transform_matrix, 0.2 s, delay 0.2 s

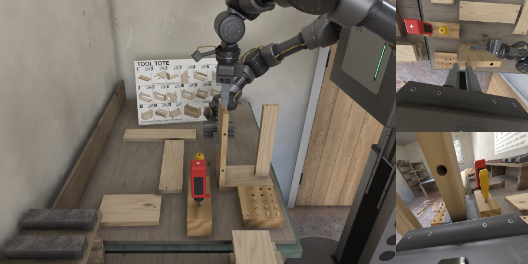R 530 -21 175, 0 100 0, 100 0 -1, 18. L 534 23 358, 0 0 -100, -22 -98 0, 20. Base. Camera 663 853 741, -5 -86 -51, -100 6 1
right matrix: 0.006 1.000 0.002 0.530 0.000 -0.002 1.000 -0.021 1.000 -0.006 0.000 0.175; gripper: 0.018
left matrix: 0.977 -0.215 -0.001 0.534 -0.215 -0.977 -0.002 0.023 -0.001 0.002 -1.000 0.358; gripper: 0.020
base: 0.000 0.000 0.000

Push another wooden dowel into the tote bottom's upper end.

right matrix: 0.018 1.000 0.001 0.530 0.000 -0.001 1.000 -0.021 1.000 -0.018 0.000 0.175; gripper: 0.000
left matrix: 0.977 -0.215 -0.003 0.535 -0.215 -0.977 -0.002 0.025 -0.003 0.003 -1.000 0.330
